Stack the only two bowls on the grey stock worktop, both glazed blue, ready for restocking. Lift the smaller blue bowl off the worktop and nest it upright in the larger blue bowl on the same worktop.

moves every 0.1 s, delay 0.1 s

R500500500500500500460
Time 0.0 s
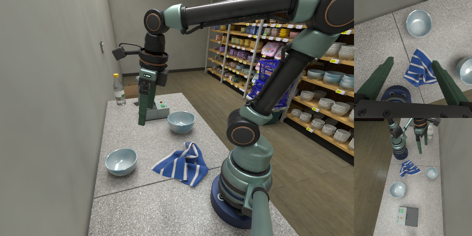C532 R481558354479597507511496599080

R497504500501500502500
R491510500501499504500
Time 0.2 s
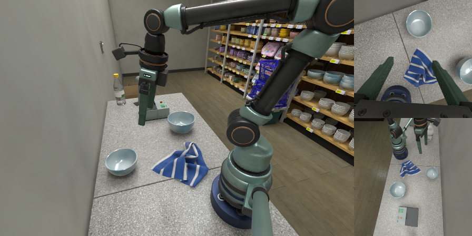C532 R481558354478597507512496599071

R485517499502499507500
R480522499503498511500
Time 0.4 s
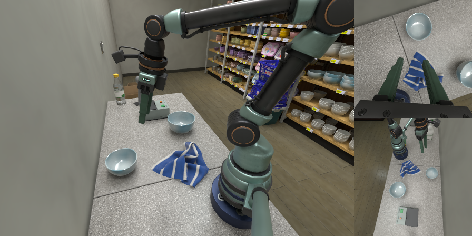C532 R479561354475596508511495599040

R474526499504498514500
R470529498504498516500
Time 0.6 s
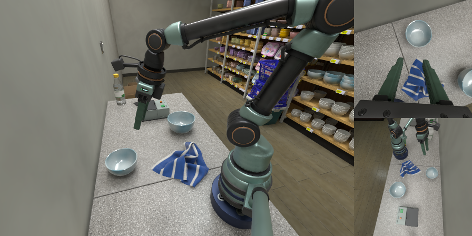C532 R474567354466593510510493599040

R469531498504498517500
R467531498504498518500
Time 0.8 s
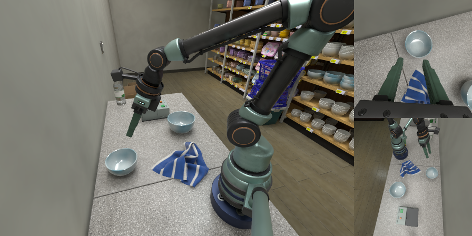C532 R467573353455588512509492599040

R468531497503498517500
R468531497503498517500
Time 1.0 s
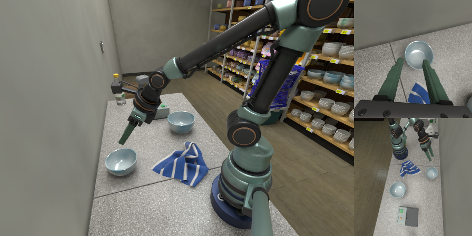C532 R460580353443581513509490599040

R471530498503498516500
R476529498502499514500
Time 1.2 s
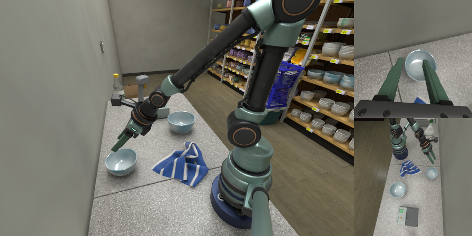C532 R453587353434574514509489599040

R481526498502499511500
R488523498501499507500
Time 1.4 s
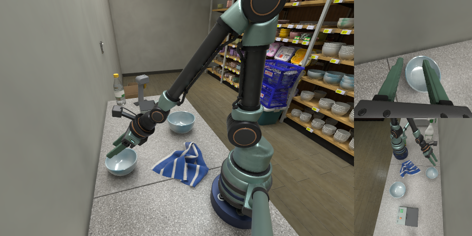C532 R448593352427567515509489599040

R493518499501500505500
R496514499
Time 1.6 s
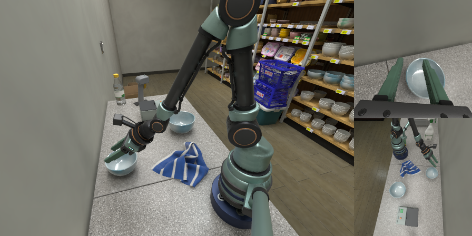C532 R446598352424563515509488599040

R498508500
R499503500500500500500
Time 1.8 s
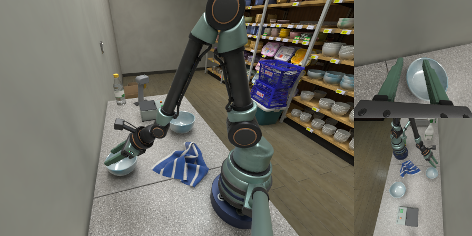C532 R445601352423562515509488599040

hold
hold
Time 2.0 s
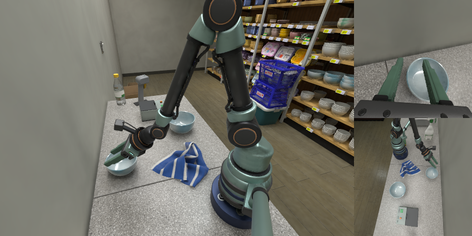C532 R445601352423562515509488599040

R500508500
R500517500
R499524500
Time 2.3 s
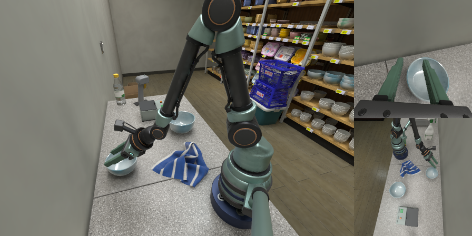C532 R445602352423562515509488599040

R499528501
R499527501
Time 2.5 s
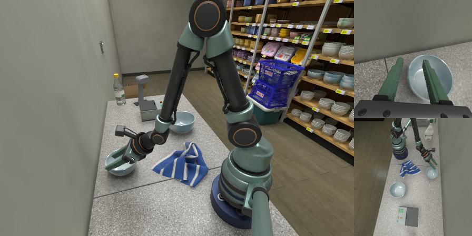C532 R444607352423562515509488599040

R499522500
R499516500
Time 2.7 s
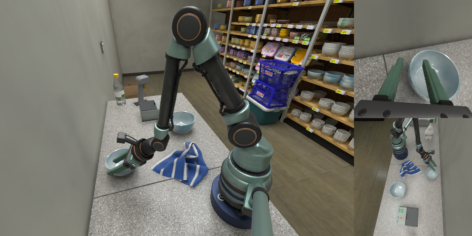C532 R444613352423562515509488599040

R499511500
hold
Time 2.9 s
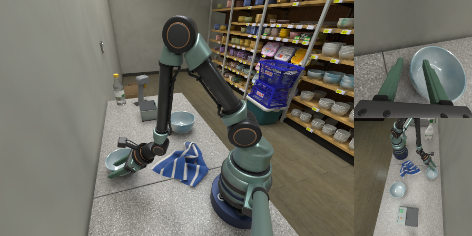C532 R444617352423562515509488599040

R500501500
hold
